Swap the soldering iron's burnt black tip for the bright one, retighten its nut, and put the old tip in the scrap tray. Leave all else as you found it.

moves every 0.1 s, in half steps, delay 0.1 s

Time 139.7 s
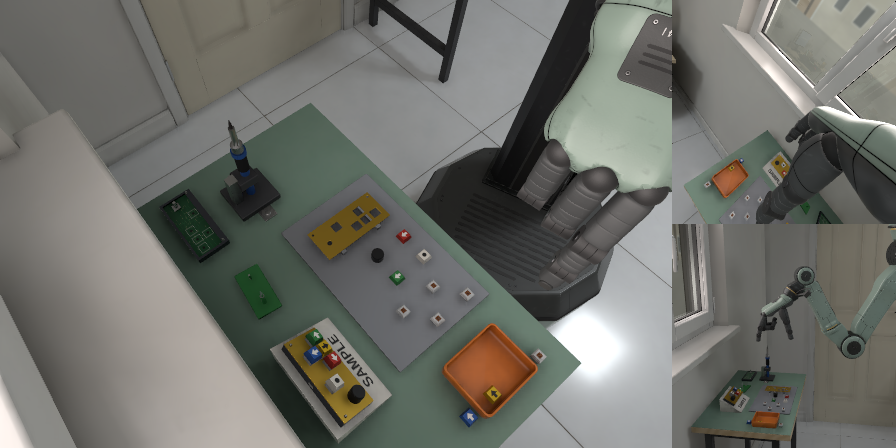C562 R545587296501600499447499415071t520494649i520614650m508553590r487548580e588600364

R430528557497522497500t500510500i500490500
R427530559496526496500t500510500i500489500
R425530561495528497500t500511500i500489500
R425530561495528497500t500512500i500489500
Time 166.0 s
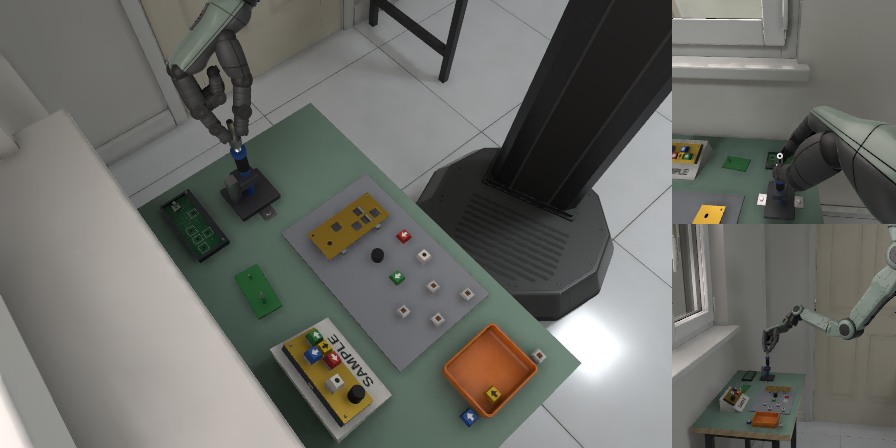C562 R461631354523583449410499457000t519543649i522567651m508552580r486550571e559593401

R500440500
R500422500
R505424503
R511444506500498500500
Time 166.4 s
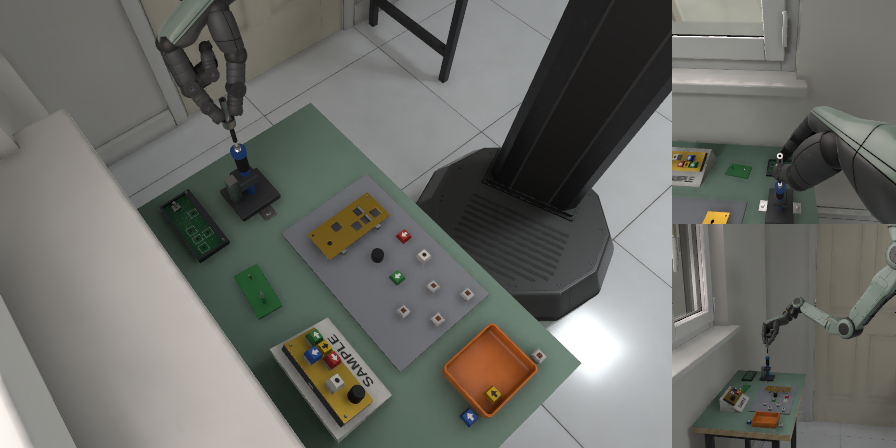C562 R461616354523583449410499457000t519543649i522567651m508552580r486550571e558592401

R516490512499496499500t502505498r500501500
R522536518499496499500
R528572523499496499500
R531588526500496500500
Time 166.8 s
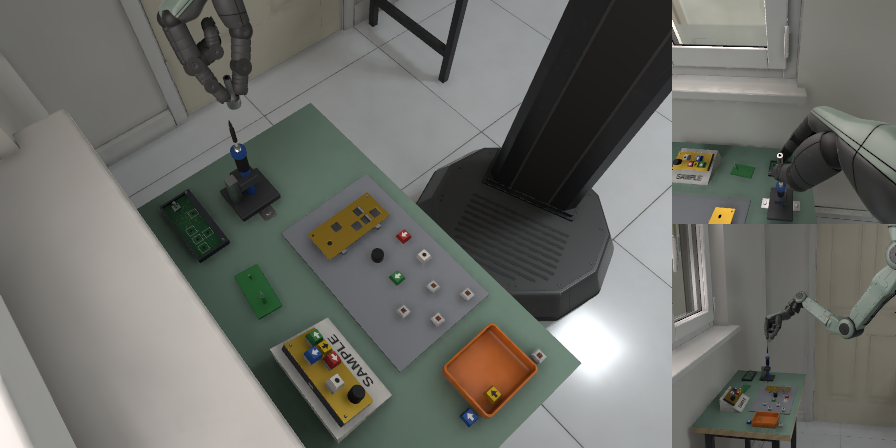C562 R466618357524583450410499455000t520543648i522567651m508552580r486550571e561595403

R532594525500496500500
R531594523500496500500
R530596524500496500500
R527596522500496500500
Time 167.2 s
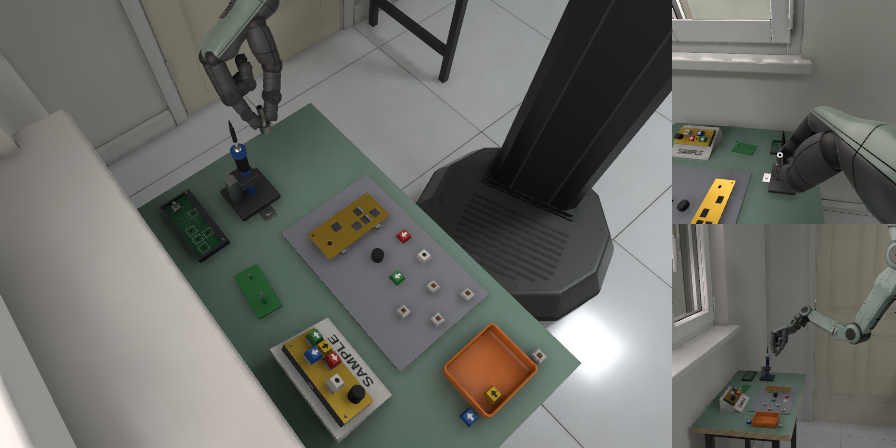C562 R472636362525583450412499453000t520543648i522567651m508552580r486550571e567598404

R520594517500496500500
R516592512
R509576508501498501500
R505556503503498500500
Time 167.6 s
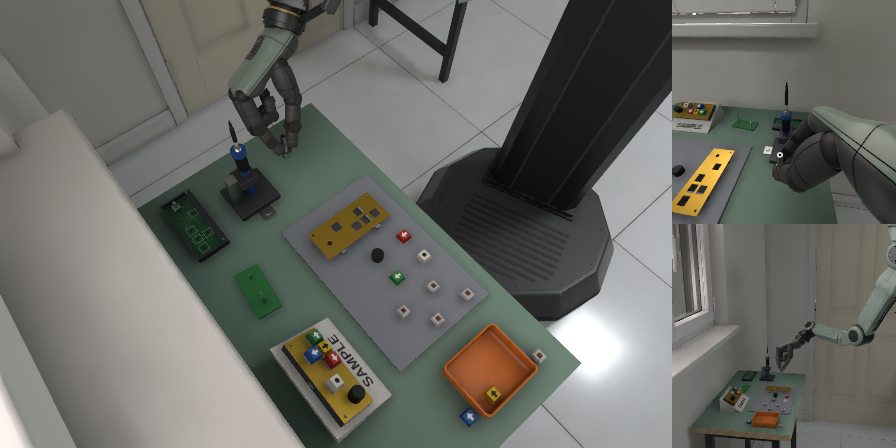C562 R477657366527583451413499450000t520543648i522567651m508552580r486550571e570600406

R500536500
R500524500
R500512500
hold
